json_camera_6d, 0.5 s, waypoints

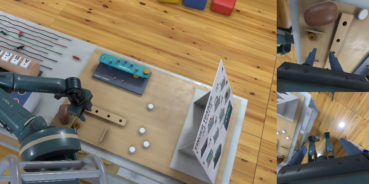R 115 392 811, -7 50 87, 31 83 -45, 110. L -225 94 1249, 8 54 84, 41 -79 46, 42. Base. Camera 1217, 7 -50 -87
{"right": {"position": [0.115, 0.392, 0.811], "rotation": [0.948, -0.239, 0.211, 0.312, 0.835, -0.454], "gripper": 0.110}, "left": {"position": [-0.225, 0.094, 1.249], "rotation": [-0.911, -0.303, 0.282, 0.405, -0.788, 0.464], "gripper": 0.042}, "base": [0.000, 0.000, 0.000]}

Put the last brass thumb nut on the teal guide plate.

{"right": {"position": [0.115, 0.392, 0.812], "rotation": [0.948, -0.240, 0.211, 0.312, 0.835, -0.454], "gripper": 0.110}, "left": {"position": [-0.269, 0.132, 1.242], "rotation": [-0.974, -0.117, 0.195, 0.201, -0.845, 0.496], "gripper": 0.042}, "base": [0.000, 0.000, 0.000]}
